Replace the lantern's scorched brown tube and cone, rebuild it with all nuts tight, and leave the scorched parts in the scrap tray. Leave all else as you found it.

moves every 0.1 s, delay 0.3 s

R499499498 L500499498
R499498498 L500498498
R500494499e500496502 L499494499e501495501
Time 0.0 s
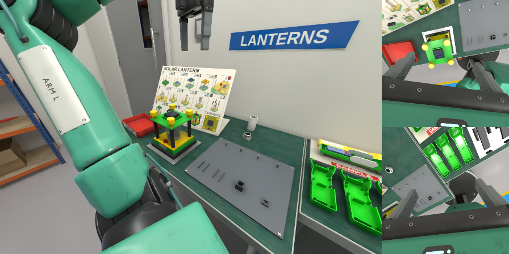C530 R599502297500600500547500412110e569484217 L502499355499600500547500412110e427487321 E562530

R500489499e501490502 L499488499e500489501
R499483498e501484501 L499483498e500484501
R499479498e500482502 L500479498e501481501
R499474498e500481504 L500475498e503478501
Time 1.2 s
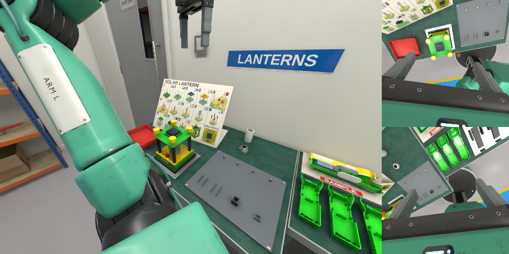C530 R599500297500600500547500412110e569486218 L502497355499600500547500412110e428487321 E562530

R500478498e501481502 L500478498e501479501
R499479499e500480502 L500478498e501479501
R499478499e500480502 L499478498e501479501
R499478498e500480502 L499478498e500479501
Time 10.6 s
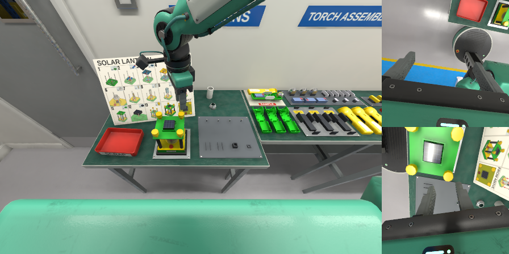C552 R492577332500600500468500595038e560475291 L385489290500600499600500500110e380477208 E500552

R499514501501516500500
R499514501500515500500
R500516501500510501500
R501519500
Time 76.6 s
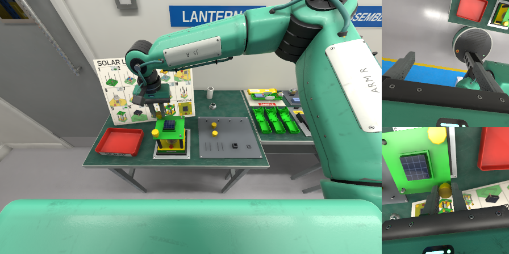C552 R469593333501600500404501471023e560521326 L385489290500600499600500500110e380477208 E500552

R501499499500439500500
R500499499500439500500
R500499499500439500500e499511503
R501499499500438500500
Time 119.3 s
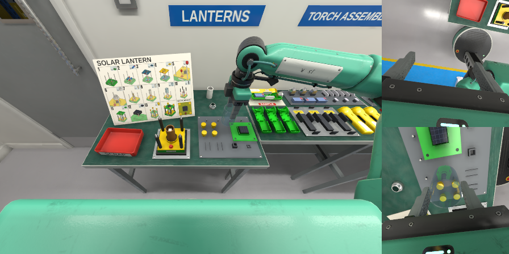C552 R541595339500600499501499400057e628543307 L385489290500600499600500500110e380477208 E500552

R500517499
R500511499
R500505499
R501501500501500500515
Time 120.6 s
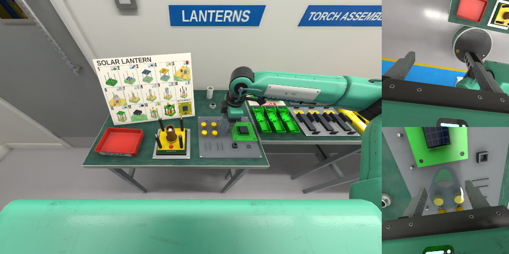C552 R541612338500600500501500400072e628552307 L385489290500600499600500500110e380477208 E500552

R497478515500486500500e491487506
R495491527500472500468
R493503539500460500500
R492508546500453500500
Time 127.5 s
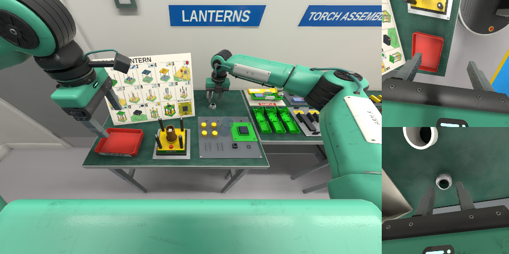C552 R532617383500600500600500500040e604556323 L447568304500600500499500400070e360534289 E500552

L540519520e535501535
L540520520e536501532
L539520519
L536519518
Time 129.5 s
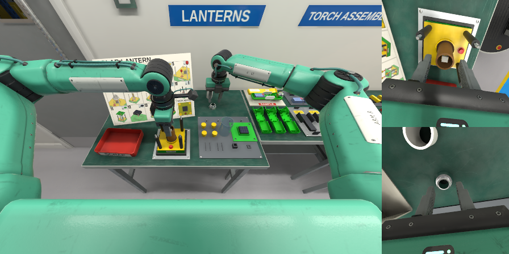C552 R532617383500600500600500500040e604556323 L478601321500600500499500400052e387545316 E500552

hold
hold
L500499499500500500478
hold
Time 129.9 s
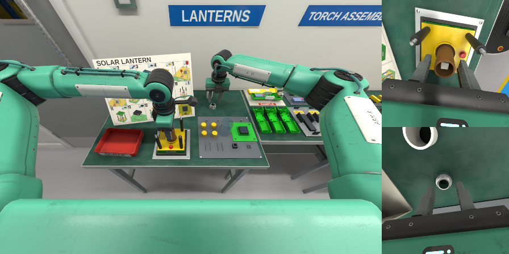C552 R532617383500600500600500500040e603556323 L478606321500600500499500400052e387548317 E500552

hold
hold
hold
L500499499500500500494
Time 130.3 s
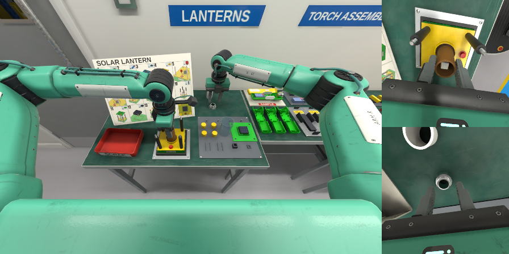C552 R532617383500600500600500500040e603556323 L478606321500600500499500400034e387548317 E500552

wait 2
L500492499
L500484499
L500473499
L500465499
L500457499
L498455499e500475495
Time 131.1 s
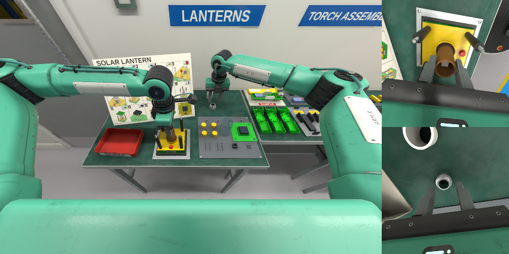C552 R532617383500600500600500500040e603556323 L478601321500600500499500400034e387545316 E500552

L488462500
L474474500
L460487501
L450496502
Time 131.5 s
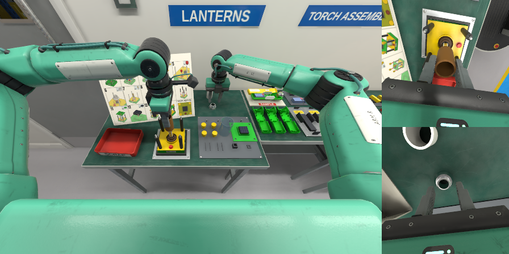C552 R532617383500600500600500500040e603556323 L478586322501600500499500400034e386537315 E500552

L446499502500499501500
L446499502e460511463
L447499502e464509461
L447500502e466510459
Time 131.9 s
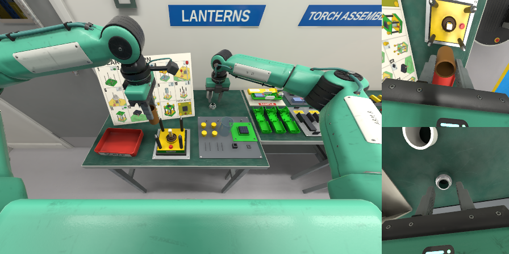C552 R532617383500600500600500500040e603556323 L463579322501600500499500400034e373537305 E500552

L447500502e470511459
L447500503e474511460
L448503503
L450509502
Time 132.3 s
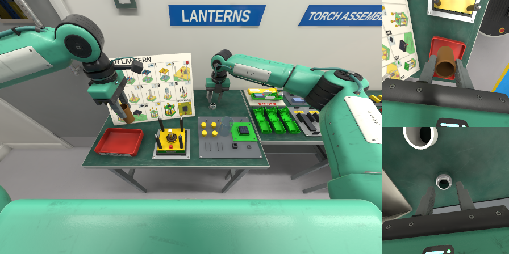C552 R532617383500600500600500500040e604556323 L437579323501600500499500400034e353542283 E500552

L459523501
L471536501
L485543501
L495543500
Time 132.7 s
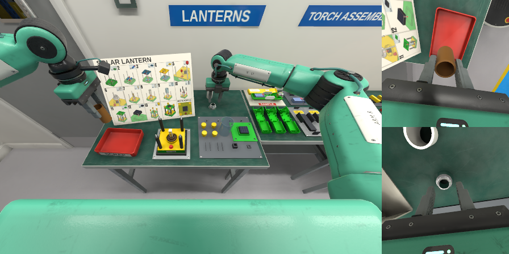C552 R532617383500600500600500500040e604556323 L415582325501600500499500400034e345548266 E500552

L501534499
L501523498
L501511498
hold
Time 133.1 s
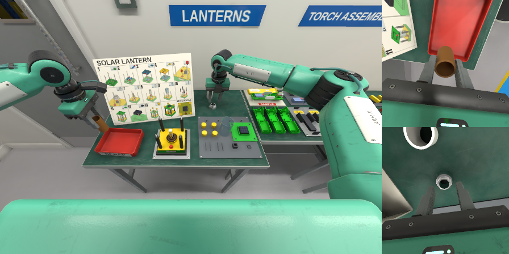C552 R533617383500600500600500500040e604556323 L409601325500600500499500400034e343554262 E500552

hold
hold
hold
hold
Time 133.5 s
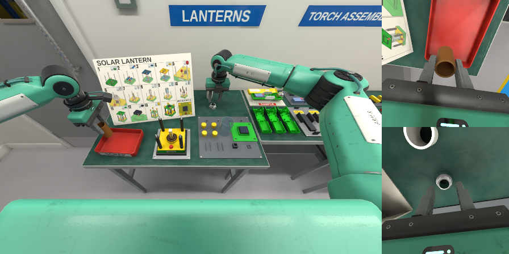C552 R533617383500600500600500500040e604556323 L409605325500600500499500400034e343554261 E500552

L501498500
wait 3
L504508498e502498503
L507518497
L506522498
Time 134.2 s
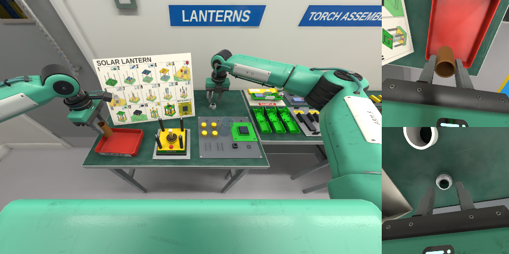C552 R532617383500600500600500500040e604556323 L409605325500600500499500400034e343554261 E500552

L503521499
L501517499
L501512499
L500505499
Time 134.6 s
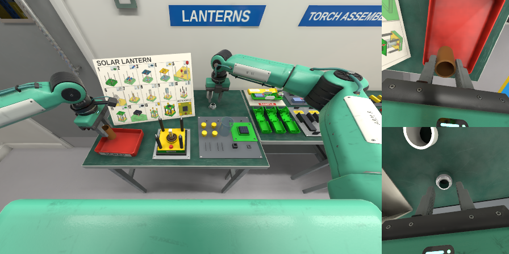C552 R532617383500600500600500500040e604556323 L411611325500600500499500400034e343555262 E500552

L501501499500501500517
hold
hold
hold
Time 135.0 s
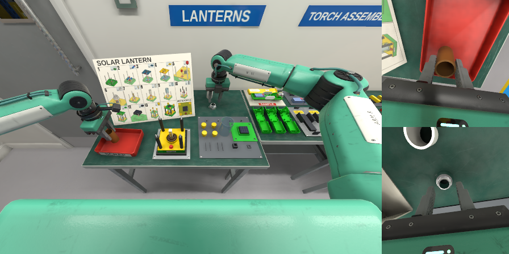C552 R532617383500600500600500500040e604556323 L411617325500600500499500400034e343556263 E500552

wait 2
L500488499
L500476499
L501462499
L502453499500499500500
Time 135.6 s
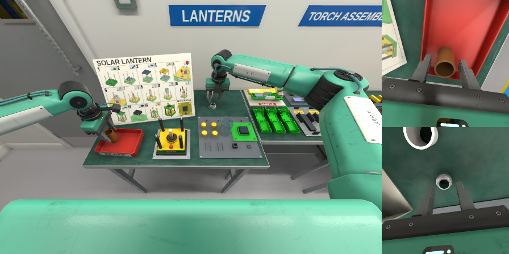C552 R532617383500600500600500500040e604556323 L411617324500600500499500400051e343556262 E500552

L505449499
L511452498500499501490e506486515
L528467498e511485527
L544483497
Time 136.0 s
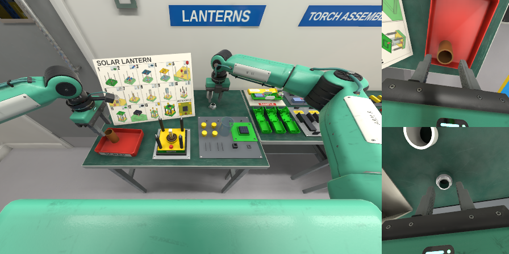C552 R532617383500600500600500500040e604556323 L411600324501600500499500400051e343552263 E500552

L553493496500500500500
L556497496
L557500495500499499500
L557500495e535490547
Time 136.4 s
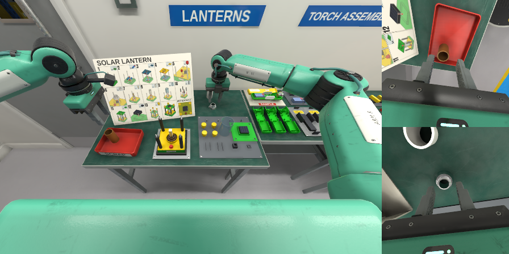C552 R533617383500600500600500500040e604556323 L422588324500600500500500400041e347548273 E500552

L557499496e537488545
L557499496500499500500
L556499496
L555501496
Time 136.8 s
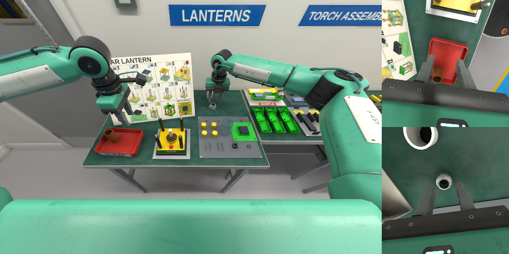C552 R532617383500600500600500500040e604556323 L448588323500600500501500400041e364543297 E500552

L546507496
L535515497e532504522
L519531498e515512512
L506543498
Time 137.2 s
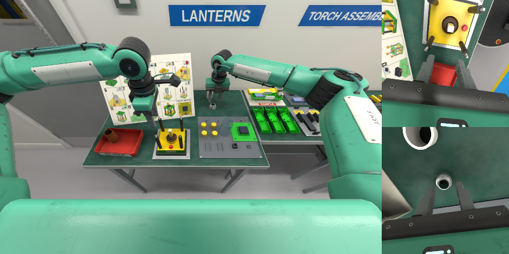C552 R532617383500600500600500500040e603556323 L471589322499600500502500400041e383541313 E500552

L500544499
L499536499
L500527499
L500519499
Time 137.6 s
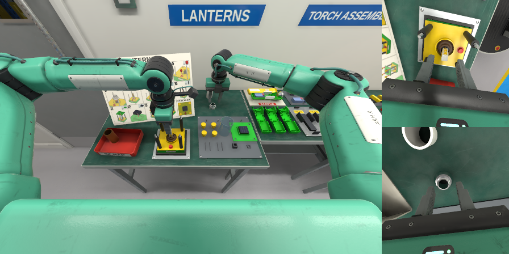C552 R532617383500600500600500500040e603556323 L478600321499600500502500400041e387545317 E500552

L500509499
hold
hold
hold
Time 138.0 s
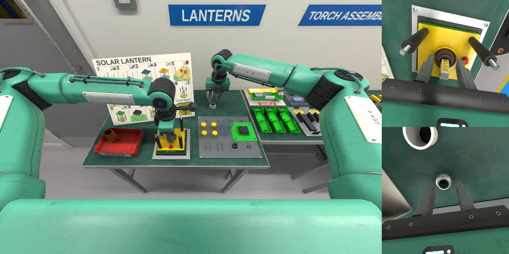C552 R532616383500600500600500500040e603556323 L478613321499600500502500400041e387553317 E500552

hold
L499499499
L499500499
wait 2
L500499499
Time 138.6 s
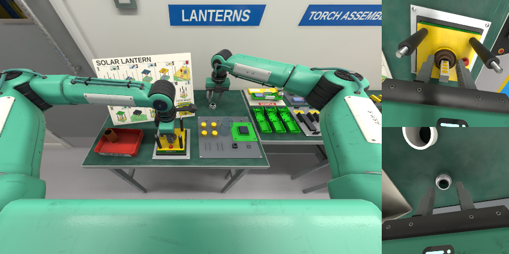C552 R532617383500600500600500500040e603556323 L478614321499600500502500400041e387553317 E500552

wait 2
L500499500
L500500500500499500460
L500500500500499500460
L500499499500500500469
hold
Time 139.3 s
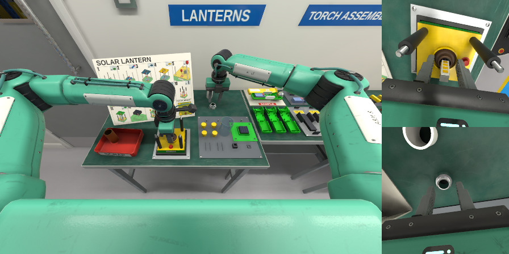C552 R532617383500600500600500500040e603556323 L478614322499600500502500400041e387553317 E500552

L500495499
L500489499
L500479499
L500469499
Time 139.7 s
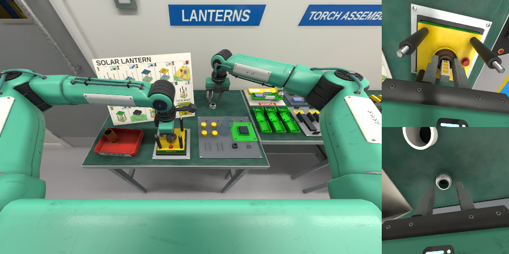C552 R532617383500600500600500500040e603556323 L478614322499600500503500400027e387553317 E500552

L500460499e500477498
L500454499e499473497
L496455499
L487462498
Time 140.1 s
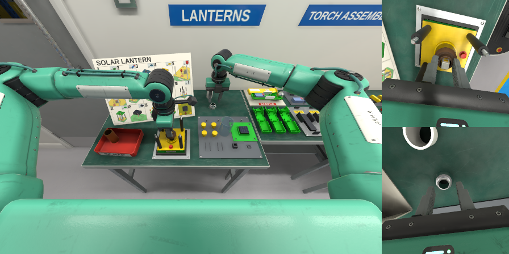C552 R532617383500600500600500500040e603556323 L478604322500600500502500400027e387549317 E500552

L473475497
L459489496
L449497495
L446499495e453508460
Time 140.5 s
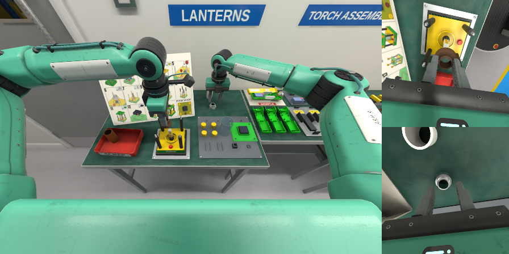C552 R532617383500600500600500500040e603556323 L472586321500600500502500400027e381538312 E500552

L446500495e458506457
L447500495
L448506495
L451515495
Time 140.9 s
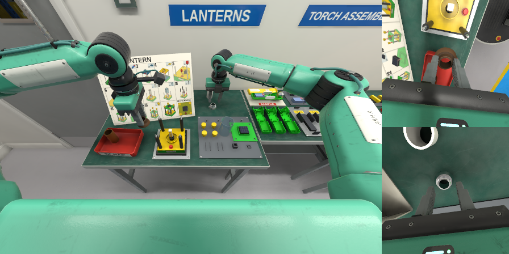C552 R532617383500600500600500500040e604556323 L453585319501600500502500400027e367541300 E500552

L462527496
L477537497
L490537498
L498528500
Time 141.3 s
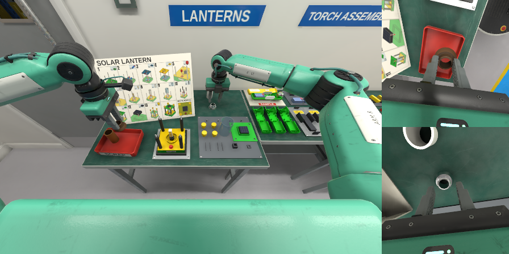C552 R532617383500600500600500500040e604556323 L432590318501600500502500400027e351547280 E500552

L501517500
hold
hold
hold
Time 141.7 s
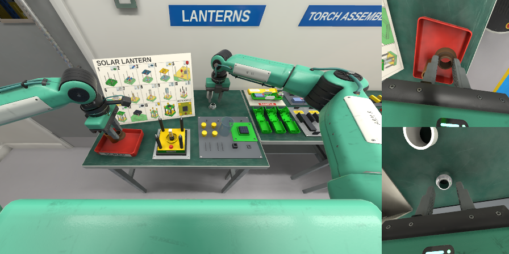C552 R532617383500600500600500500040e604556323 L427605317500600500502500400027e347554273 E500552

L501499499
hold
L502499499
hold
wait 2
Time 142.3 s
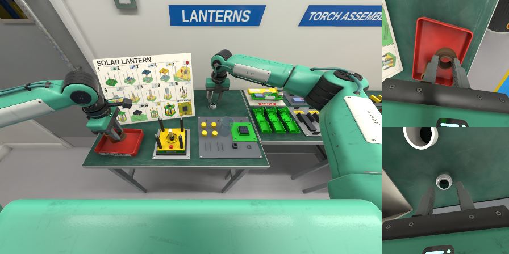C552 R532617383500600500600500500040e604556323 L428605317500600500502500400027e347554273 E500552

L507504498
L513510497e507500513
L511522497
L505532499
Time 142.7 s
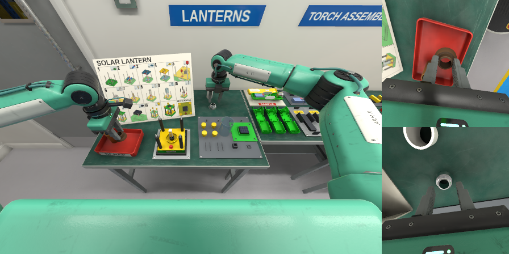C552 R532617383500600500600500500040e604556323 L429606317500600500502500400027e348554274 E500552

L501533499
L500526499
L501517499
L501511499
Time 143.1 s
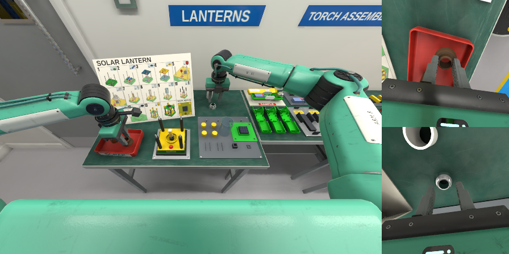C552 R532617383500600500600500500040e604556323 L431618317500600500503500400027e349558277 E500552

L501505499
L500501499500500500513
hold
hold
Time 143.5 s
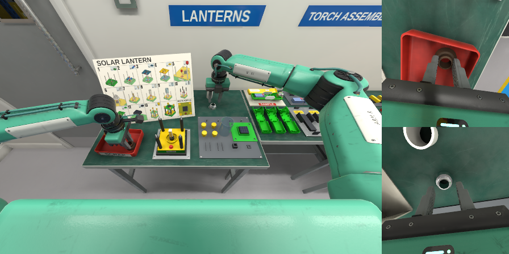C552 R532617383500600500600500500040e604556323 L431623317500600500503500400027e349560277 E500552

hold
L501499499
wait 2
R499506499
R498514498
R499517498500500501500
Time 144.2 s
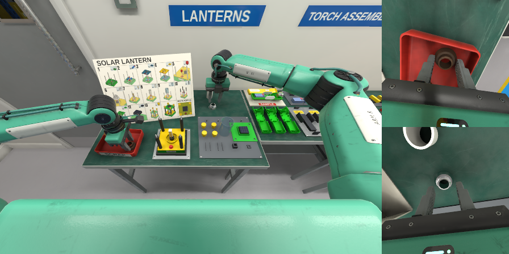C552 R532617383500600500600500500040e604556323 L431624317500600500503500400040e349560277 E500552

R501515499
R501508499
R501502499
hold
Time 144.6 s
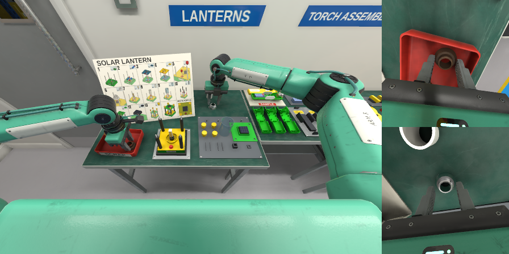C552 R532622383500600500600500500040e603559323 L431624317500600500503500400040e349560277 E500552

R501499499500500500460
hold
hold
hold
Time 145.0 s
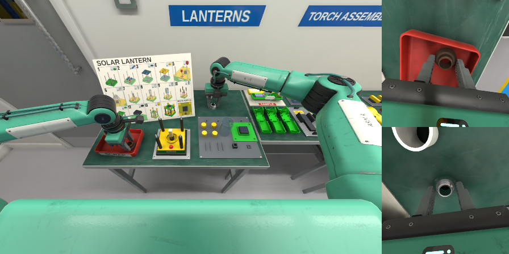C552 R532624383499600500600501500040e603560323 L431624317500600500503500400040e349560277 E500552

hold
hold
R500490499 L500489499
R500478499 L500477499
R501464499 L499463499
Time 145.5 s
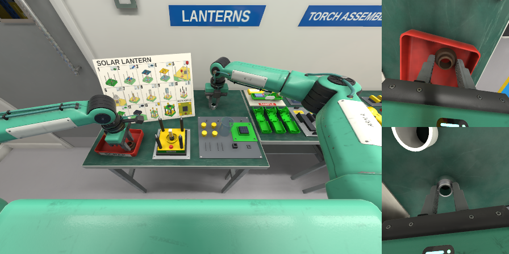C552 R532624383500600500600500500027e603560323 L431624317500600500503500400040e349560277 E500552

R500455498e499490502 L496454501e499482498
R497449495e498476500 L487451504e496481491
R493450490 L477452507e493485484
R486451483 L471454509e492490482
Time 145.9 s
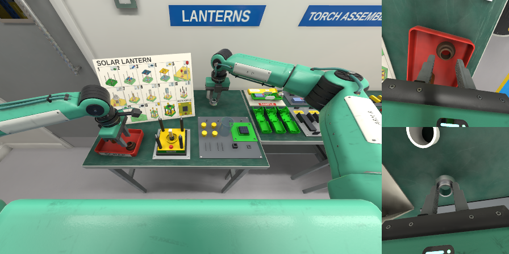C552 R532613383499600500600501500027e604556323 L431613317500600500502500400040e349557276 E500552

R479458475 L469456510500500501540e493490484
R474469469 L471458510500500501540
R470479464 L474461509500500501540
R468489460500499500500 L480470507500500500529
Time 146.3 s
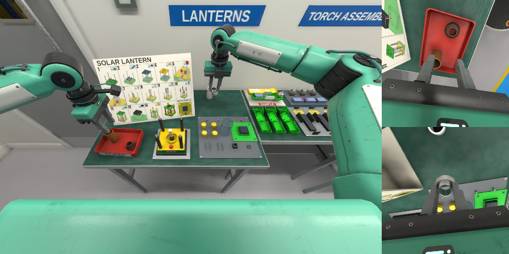C552 R526591376500600500600500500027e603544323 L419591321500600500502500400040e345549268 E500552

R467494459 L486479504
R466497459 L493489501
R466499459 L499496500
R466500459
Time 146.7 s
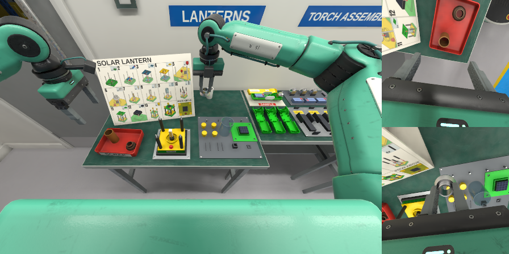C552 R514585362500600500600500501027e599540323 L411579324501600500502500400090e344547265 E500552

R466499459
R466499459
R466499459
R467499460500499500500e468494505
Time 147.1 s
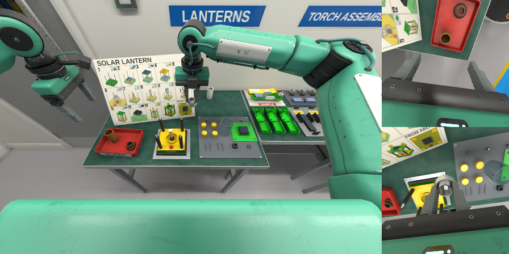C552 R499585345500600500600500501027e592539326 L409577324501600500502500400090e344547264 E500552

R470502463e470495504
R479513473e478504504
R489524484e488513504
R496526493e495515503
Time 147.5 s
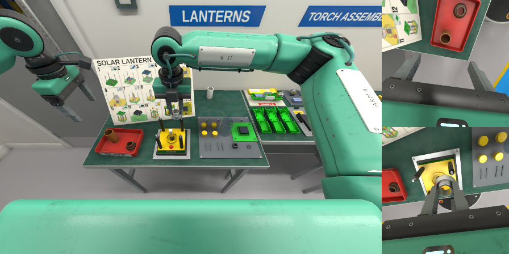C552 R485585328501600501600499501027e579537328 L410577324500600500502500400090e344547265 E500552

R500520497e499512502
R501510498e500507501
R501503499e499501500
Re499501500
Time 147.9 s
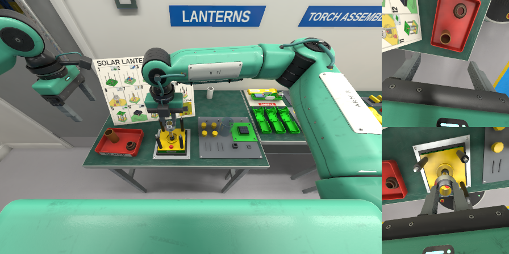C552 R480595323500600500600500501027e573540330 L410577324500600500502500400090e344547265 E500552

hold
hold
R501500499
R501501499
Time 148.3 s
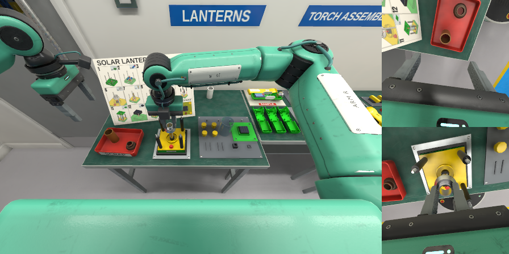C552 R480596322500600500600500501027e573541330 L410577324500600500502500400090e344547265 E500552

R501506499
R501511499
R501513499
R500513499
R500515499
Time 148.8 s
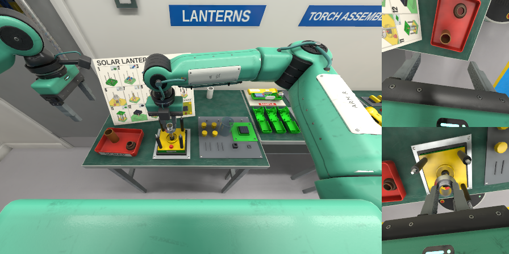C552 R480597323500600500600500501027e573542330 L410577324500600500502500400090e344547265 E500552

R501517499
R501517499
R501515499
R501509499
